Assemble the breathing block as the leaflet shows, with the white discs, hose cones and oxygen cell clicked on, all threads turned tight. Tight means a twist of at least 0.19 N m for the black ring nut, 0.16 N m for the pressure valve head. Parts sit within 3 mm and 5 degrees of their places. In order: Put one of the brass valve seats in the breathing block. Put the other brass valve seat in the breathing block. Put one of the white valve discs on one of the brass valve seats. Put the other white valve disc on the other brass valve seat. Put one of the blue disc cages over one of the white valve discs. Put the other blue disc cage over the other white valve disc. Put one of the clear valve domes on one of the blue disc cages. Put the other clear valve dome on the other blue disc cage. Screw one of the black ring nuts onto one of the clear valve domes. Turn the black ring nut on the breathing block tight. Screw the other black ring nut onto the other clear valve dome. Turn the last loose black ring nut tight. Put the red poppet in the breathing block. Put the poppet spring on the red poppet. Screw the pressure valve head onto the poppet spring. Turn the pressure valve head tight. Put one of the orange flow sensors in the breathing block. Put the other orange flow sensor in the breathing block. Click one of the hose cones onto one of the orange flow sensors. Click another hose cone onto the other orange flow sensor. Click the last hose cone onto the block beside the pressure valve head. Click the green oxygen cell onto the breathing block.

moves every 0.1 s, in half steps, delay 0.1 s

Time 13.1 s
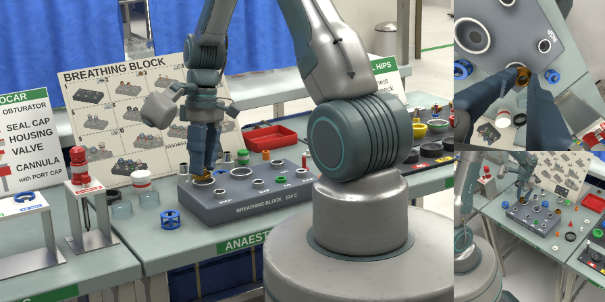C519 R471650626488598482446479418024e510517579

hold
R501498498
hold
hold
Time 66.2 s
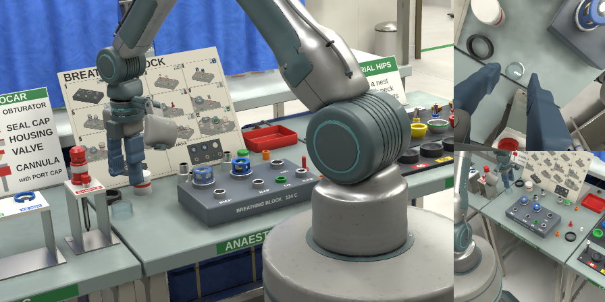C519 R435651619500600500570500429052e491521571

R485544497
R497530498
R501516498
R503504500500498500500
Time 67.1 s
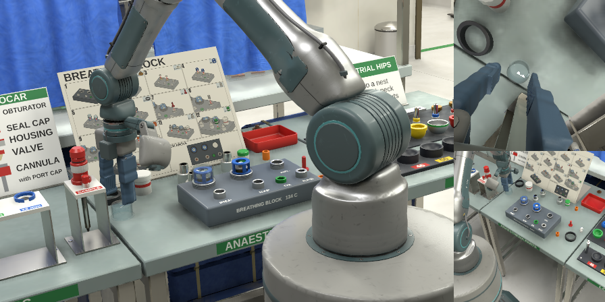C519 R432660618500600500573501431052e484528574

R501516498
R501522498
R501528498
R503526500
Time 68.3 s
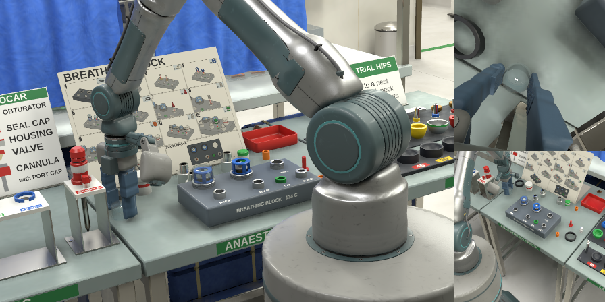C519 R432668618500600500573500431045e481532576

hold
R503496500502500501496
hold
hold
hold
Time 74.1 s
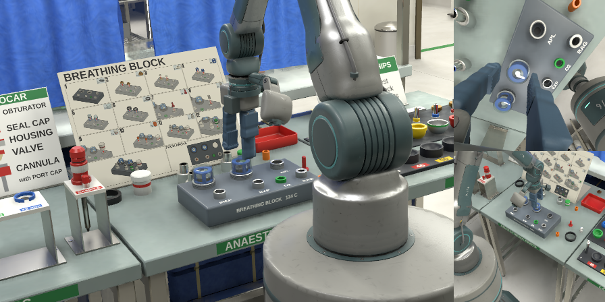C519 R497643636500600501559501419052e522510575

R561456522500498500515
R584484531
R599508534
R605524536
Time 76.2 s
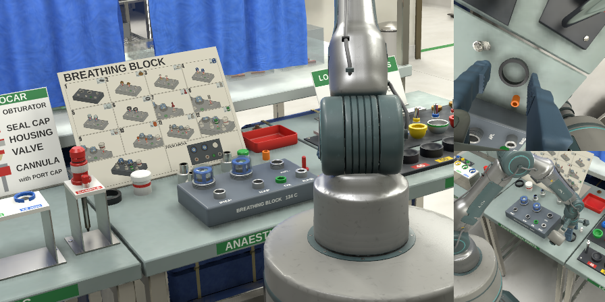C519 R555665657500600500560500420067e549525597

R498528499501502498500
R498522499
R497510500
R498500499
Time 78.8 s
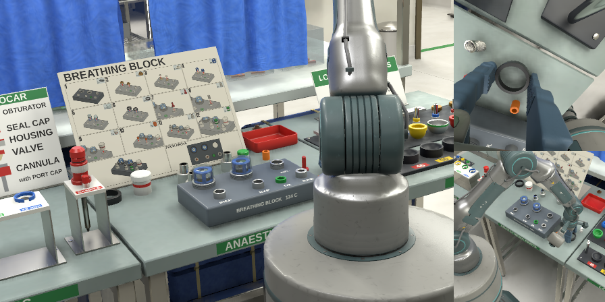C519 R554669657500600500559500419059e548527599

R468438486500488500500
R448444480500480500500
R428452473500474500500
R416456469500470500500
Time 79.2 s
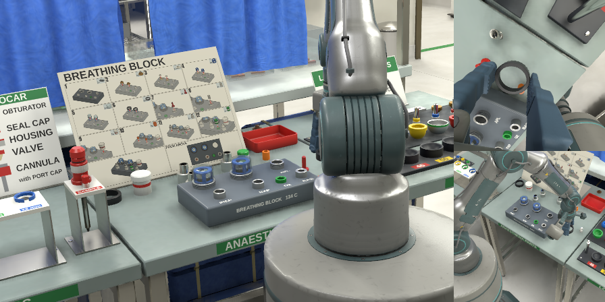C519 R548657655500600501566500425059e544520591

R412458468499468502500
R412460468499466502500
R412464468499466502500
R410466467499468502500
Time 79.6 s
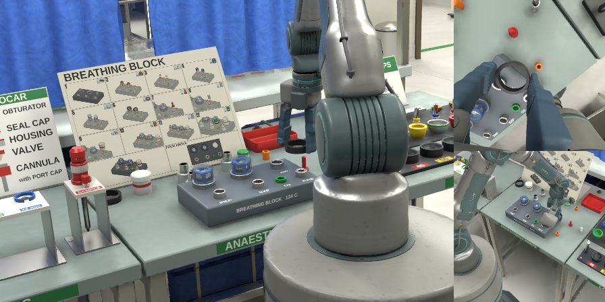C519 R530648649501600501581500442059e536514583

R409474466499468502500
R410484467499466502500
R418498470499468502500
R432506475499474502500
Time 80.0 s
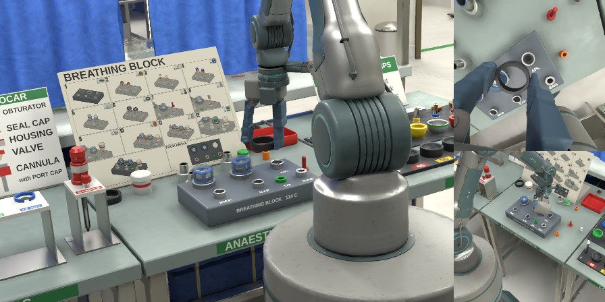C519 R511643643501600500593499463059e528511577

R453510483500484503500
R474508491502492501500
R491504496
R500500497500498500500
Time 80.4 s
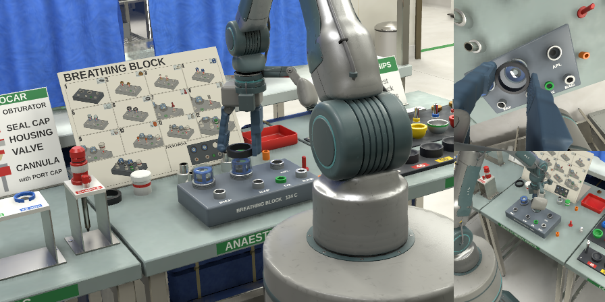C519 R500645640500600500597500476059e523511576

hold
R501498498
hold
R503500500
R504504501
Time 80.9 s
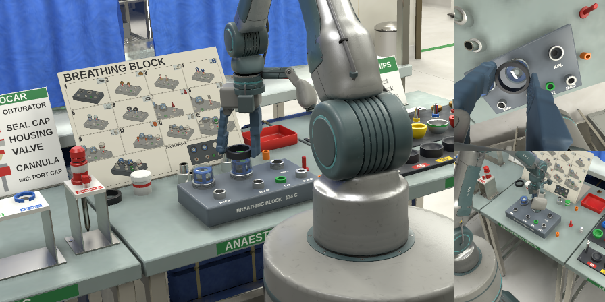C519 R500645639500600500597500477059e523511577

R504508501
R503508500
R501508498
R500510497
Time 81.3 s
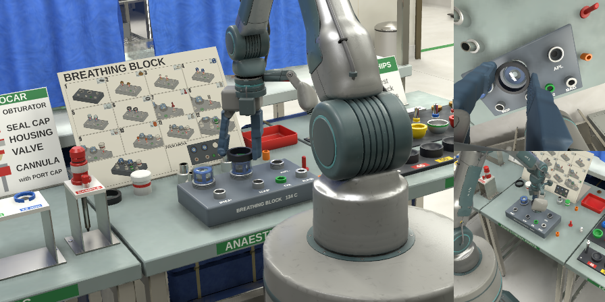C519 R501647640500600500597500477059e522512578

R500510497
R501510498
R501508498
R501508498
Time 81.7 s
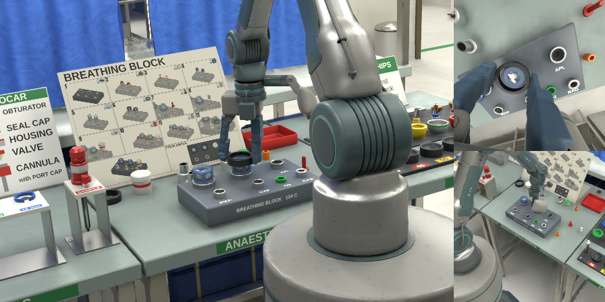C519 R501650640500600500597500477059e522513579

R501508498
R501510498
R500510497
R500510497
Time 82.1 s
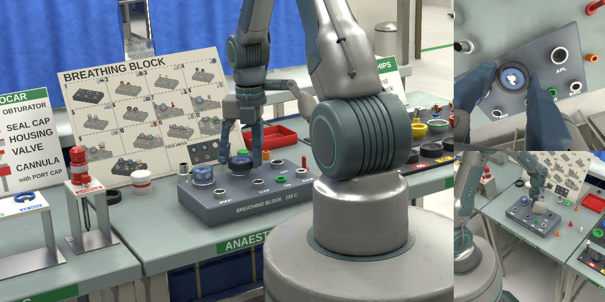C519 R501652640500600500597500477059e521514581

R500510497
R500508497
R498508499
R500508500
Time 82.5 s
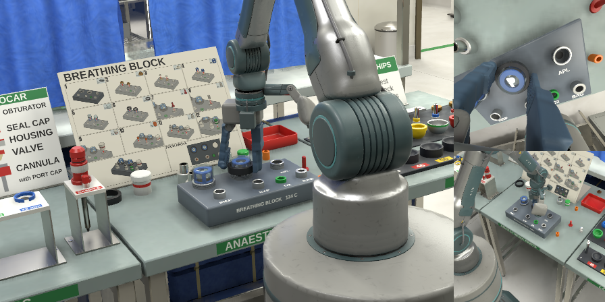C519 R500655639500600500597500477059e521515582

R501506498
R501498498
hold
hold
hold
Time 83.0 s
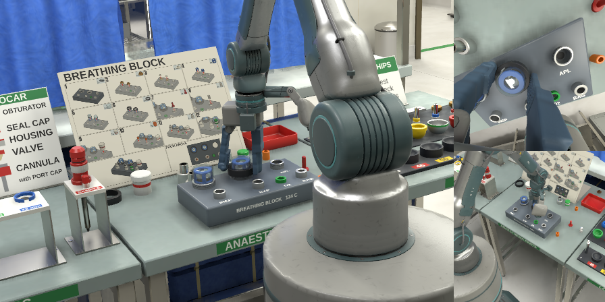C519 R500656639500600500597500477059e521516583

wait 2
R500498497500506500500
R497500490500528500500
R495502484500558500500
R488502479500586500500
R482502477498606499500
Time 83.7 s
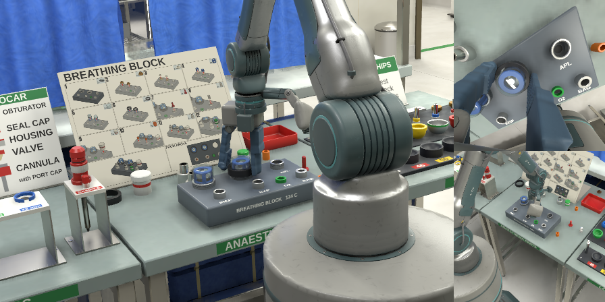C519 R500656638500600501590500457059e520515582

R476502478498616499500
R472502484499618502500
R470502490499616502500
R470502498499616502500
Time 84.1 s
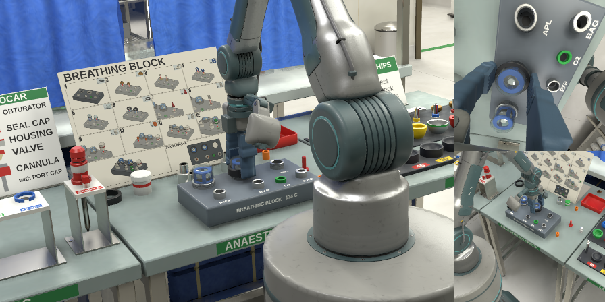C519 R496656634501600501532501405059e518515580

R469502505500616503500
R470502510500616503500
R475502517500618503500
R479502522502618501500
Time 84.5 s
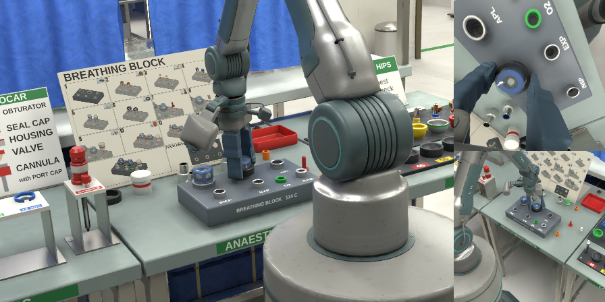C519 R490656634502600500450501413059e515516581

R484502525502616501500
R489502529503616502500
R496502532504616501500
R502502531503618500500
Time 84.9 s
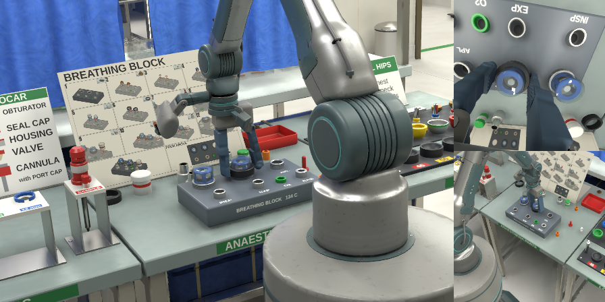C519 R486656639501600499402500480059e513518584

R510500530503618500500
R516500529502616497500
R522502524502616497500
R526500519502616497500
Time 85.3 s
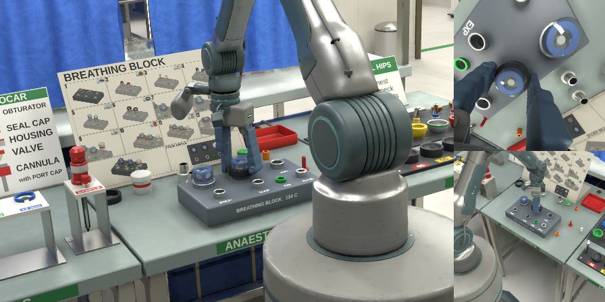C519 R487656645499600499420500561059e514520586

R531500512500618497500
R533500506500618497500
R533500499500616497500
R532500494500616497500
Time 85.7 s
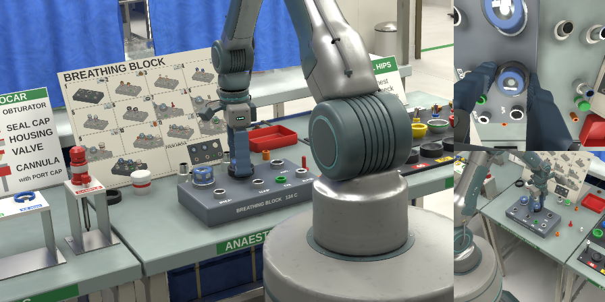C519 R492656648499600500493500600059e517520588

R529500487498616496500
R527500483497612498500
R519500484498584499500
R511500488498550499510
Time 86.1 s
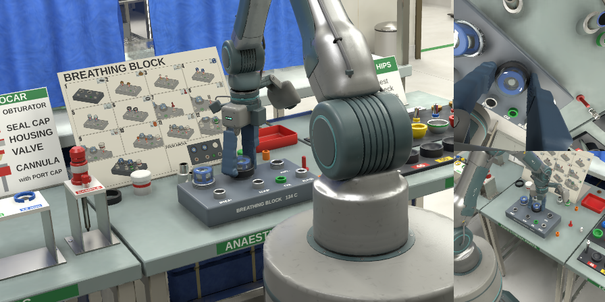C519 R498656646500600501569500572059e519519587

R506500492498522499500
hold
R502500497498500499500
hold
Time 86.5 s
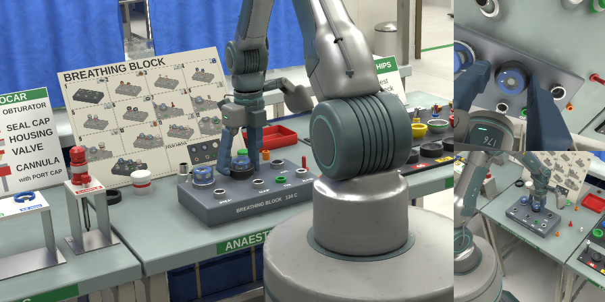C519 R499656645500600501585500553069e520518586

hold
hold
hold
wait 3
R499498504500472500500
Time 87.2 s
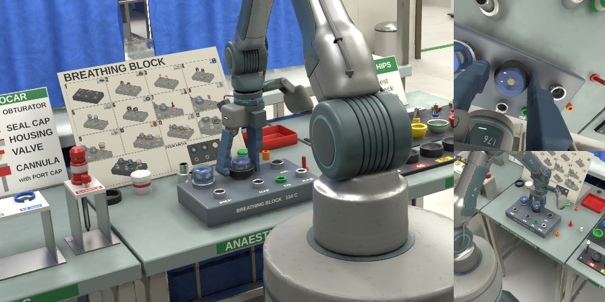C519 R499656645500600500584500554069e520518586

R496498512499440502500
R487500515499412502500
R477498515500396503500
R471498509502386501500
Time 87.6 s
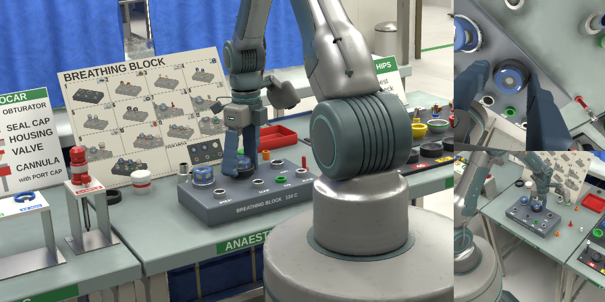C519 R498657648500600499551501586069e519520588

R469496505502384501500
R468498496502382501500
R470498490500384503500
R473498483500384503500
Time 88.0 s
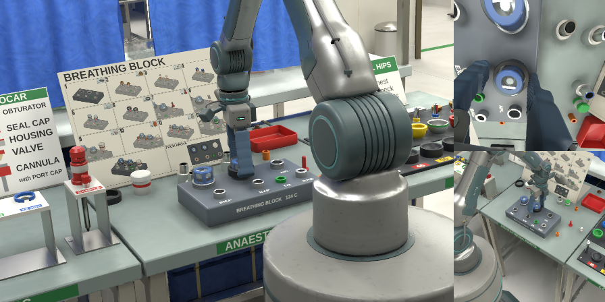C519 R492657649501600500479500598069e516521588

R476496478500384503500
R480496473500384503500
R487498471500384503500
R494498468499384502500
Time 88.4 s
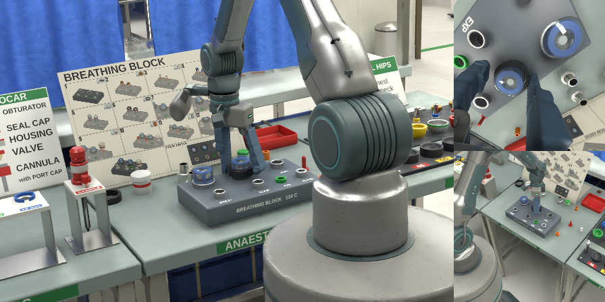C519 R486656644500600500408500540069e513520586

R500498466500384500500
R507498466500384500500
R512498469499384502500
R518498471499384502500
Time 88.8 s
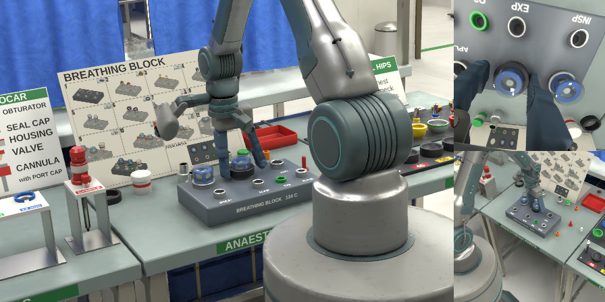C519 R486657637500600500409501458069e513518583

R525498476499384502500
R529496481499384502500
R531498488500384500500
R534498495500384500500
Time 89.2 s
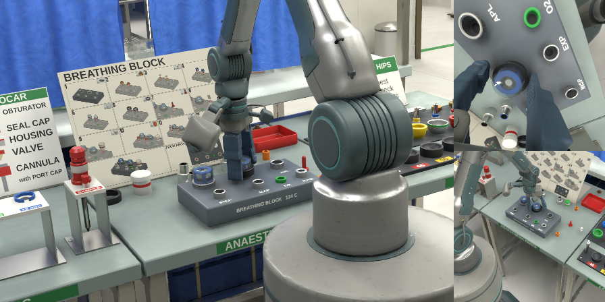C519 R490656633500600500461500408069e515516580

R532498501500390500500
R524498505500418500500
R513498507500450500486
R504498505500476500500
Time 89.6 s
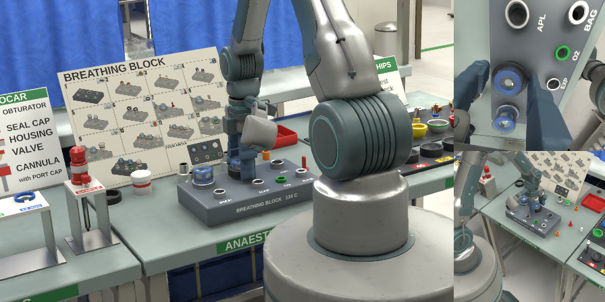C519 R497657634499600500538500408069e519515581

hold
hold
hold
R501498496500500500494
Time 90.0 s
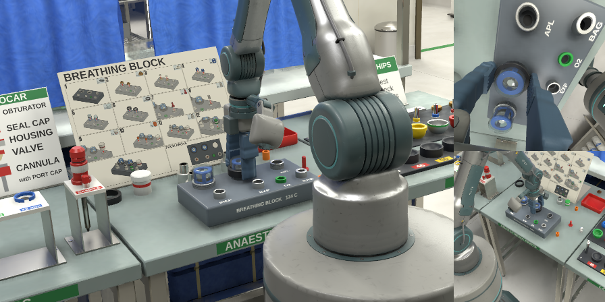C519 R497657634499600500545500410059e519515581

R501498496500506500500
R495498494498530499500
R489498492500558497500
R480498493498586499500
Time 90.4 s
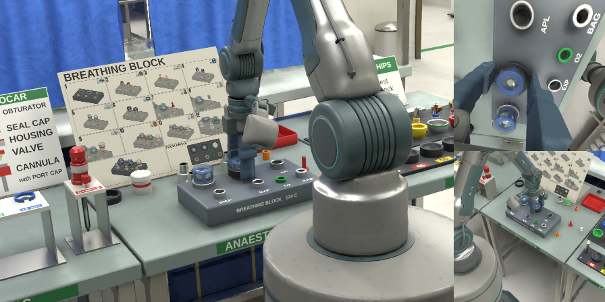C519 R496657634500600500532500405059e518515581

R475498497500606500500
R473498503499614502500
R474498508499616502500
R477498515499616502500
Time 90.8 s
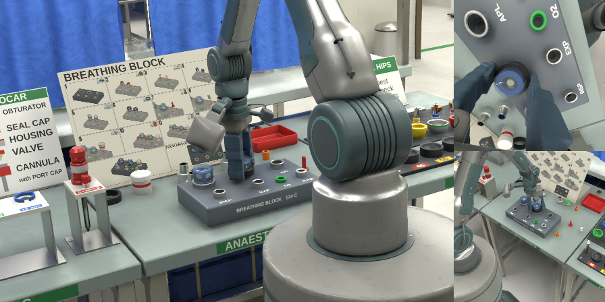C519 R490657634501600500458500409059e515516581

R482498521502616501500
R487498525502616501500
R493498527502618501500
R500498530503616500500
